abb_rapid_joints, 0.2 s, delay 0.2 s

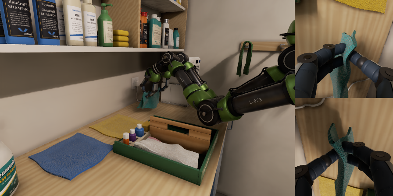R joints 8 40 100 12 -85 171, 725 -285 134, 27 3 -96, -96 -10 -27, 3, tips 0 -14 144, 12 4 146, -12 10 144. L joints -33 52 75 -26 -77 -155, 729 -119 135, 27 -1 -96, 96 -3 27, 2, tips 0 14 145, 12 -4 146, -12 -5 145. Torso joints 495. Base. Camera 300 739 386, 43 -86 -27, -89 -45 2
T_ROB_R: MoveAbsJ [8.5,39.9,100.2,11.9,-85.1,170.9], vmax, fine, tool0;
T_ROB_R: g_MoveTo 3.5;
T_ROB_R: Set_thumb [0.0,-13.8,144.4];
T_ROB_R: Set_index [11.5,3.8,145.9];
T_ROB_R: Set_middle [-11.5,9.6,144.4];
T_ROB_L: MoveAbsJ [-32.9,52.2,74.8,-26.0,-76.9,-154.8], vmax, fine, tool0;
T_ROB_L: g_MoveTo 1.8;
T_ROB_L: Set_thumb [0.0,14.4,144.7];
T_ROB_L: Set_index [11.5,-4.0,146.1];
T_ROB_L: Set_middle [-11.5,-5.0,144.6];
Set_torso [494.7];
Set_base [0.0,0.0,0.0];

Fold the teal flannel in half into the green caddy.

T_ROB_R: MoveAbsJ [8.5,40.0,104.8,12.2,-90.5,171.4], vmax, fine, tool0;
T_ROB_R: g_MoveTo 0.0;
T_ROB_R: Set_thumb [0.0,-2.8,139.8];
T_ROB_R: Set_index [11.5,-5.9,141.7];
T_ROB_R: Set_middle [-11.5,6.2,142.5];
T_ROB_L: MoveAbsJ [-34.1,51.2,80.7,-27.3,-82.8,-155.4], vmax, fine, tool0;
T_ROB_L: g_MoveTo 0.0;
T_ROB_L: Set_thumb [0.0,2.9,139.5];
T_ROB_L: Set_index [11.5,5.0,142.2];
T_ROB_L: Set_middle [-11.5,0.9,142.1];
